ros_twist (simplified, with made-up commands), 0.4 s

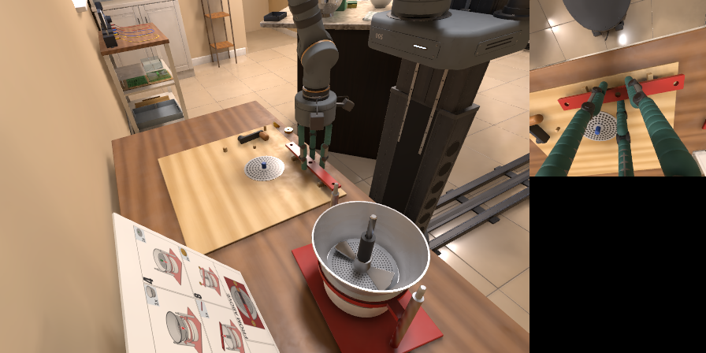R 403 42 39, 0 0 -100, -49 87 0, 41. Camera 785 586 533, -30 -71 -63, -89 44 -7

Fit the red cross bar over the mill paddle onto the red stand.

twist: {linear: {x: 0.037, y: 0.103, z: 0.175}, angular: {x: 0.00, y: 0.00, z: -0.05}}
gripper: {position: 0.031}
